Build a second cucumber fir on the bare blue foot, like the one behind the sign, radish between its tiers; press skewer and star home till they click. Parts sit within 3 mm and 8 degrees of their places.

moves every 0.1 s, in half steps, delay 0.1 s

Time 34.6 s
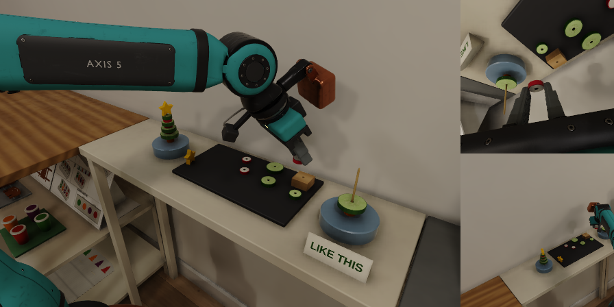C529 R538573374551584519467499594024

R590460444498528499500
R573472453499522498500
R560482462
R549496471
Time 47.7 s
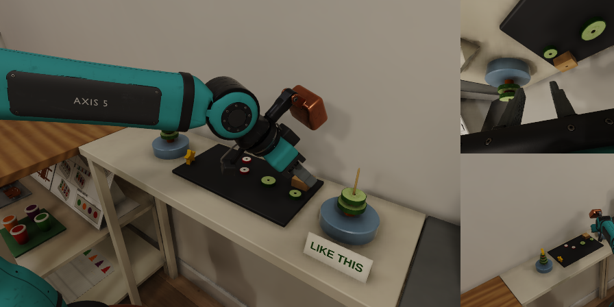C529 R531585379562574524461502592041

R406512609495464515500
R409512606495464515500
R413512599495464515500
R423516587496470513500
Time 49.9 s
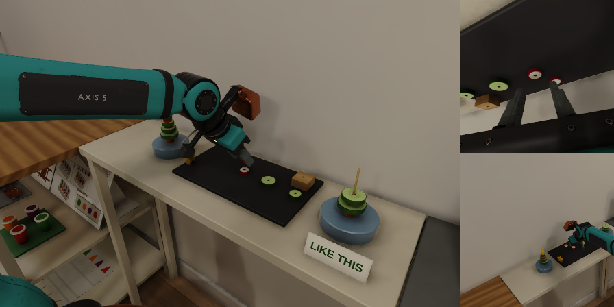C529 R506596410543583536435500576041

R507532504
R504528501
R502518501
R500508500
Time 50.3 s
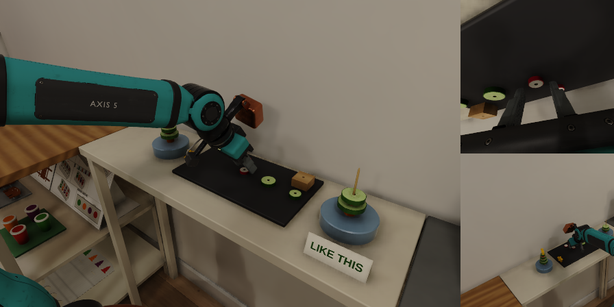C529 R507601411543583536435500576041

hold
R499498498500500500460
R499498498
hold
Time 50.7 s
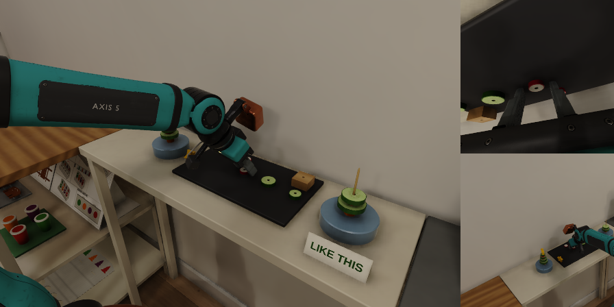C529 R507602412543583536435500576031

hold
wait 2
R499470496
R503444490500502500500
R516422476501508498500
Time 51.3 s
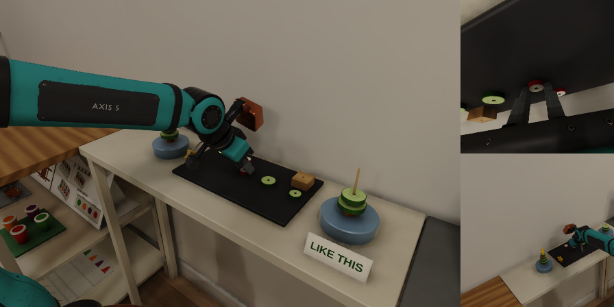C529 R507600411543583536435500576024

R534418458500514500500
R561424437500520500500
R583432419500526500500
R595440408500528500500
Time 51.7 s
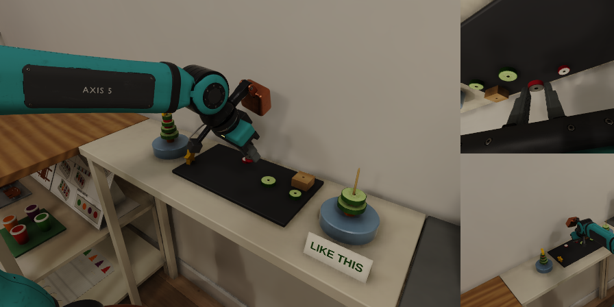C529 R514587404545583533442499581024

R601442403499530498500
R601444401499530498500
R603446402498530499500
R603446402498530499500
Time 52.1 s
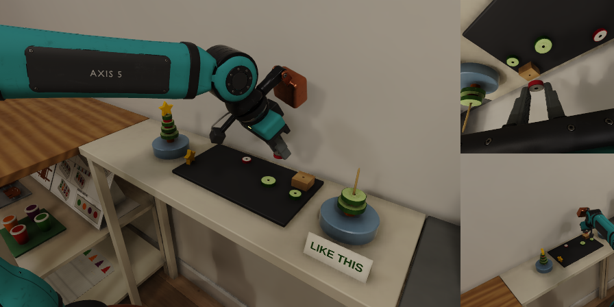C529 R530578389550583526456499590024

R601446403498530499500
R591452408498532499500
R579458420499532498500
R566470434499524498500
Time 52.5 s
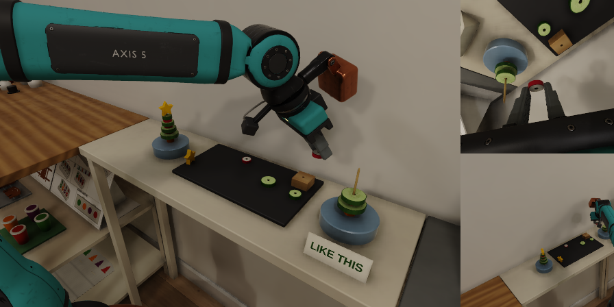C529 R546570374553583517471499596024

R554482447
R544496457498506499500
R534506464
R522506475500502500500
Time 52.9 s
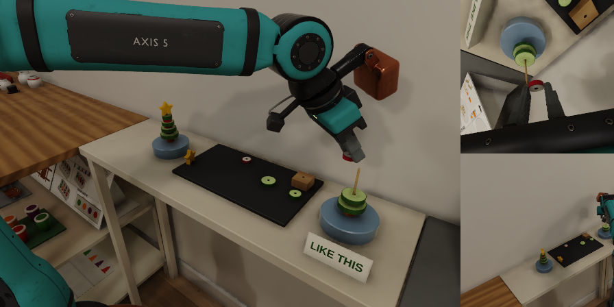C529 R555567365555583512479500598024

hold
hold
hold
hold
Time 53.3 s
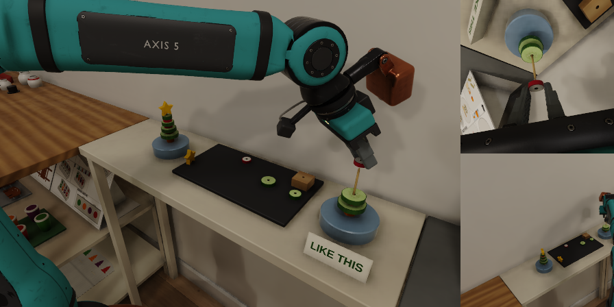C529 R557568363555583512480500598024

hold
hold
R496498499
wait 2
R496504501
R496510501
R498516501
R498520499
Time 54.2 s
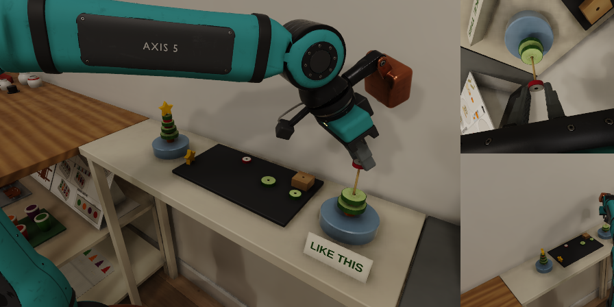C529 R557570363555583512480500598024

R498530499
R498542499
R498556499
R498562499
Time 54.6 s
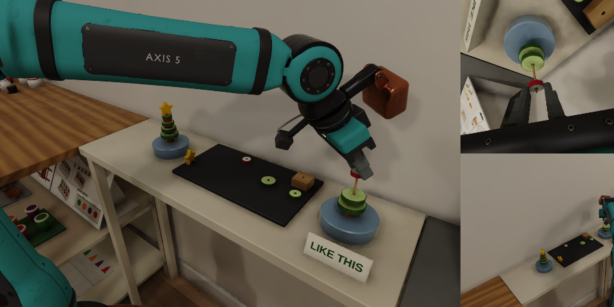C529 R557577363555583512480500598024

R496556499
R496540499
R497522497
R498510499
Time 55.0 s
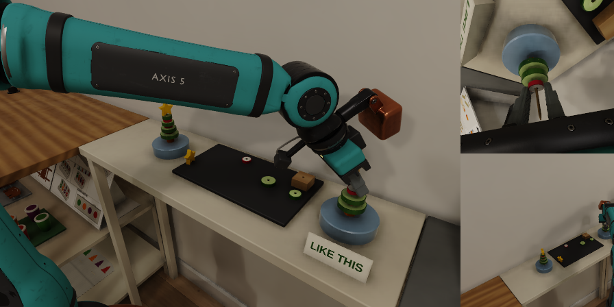C529 R557585363555583512480500598024

R498502499
hold
hold
R498498499500500500515
hold
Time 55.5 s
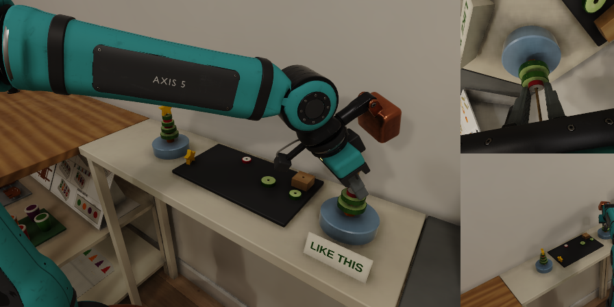C529 R557585363555583512480500598024

hold
hold
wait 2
R472488496
R445478496500498500513
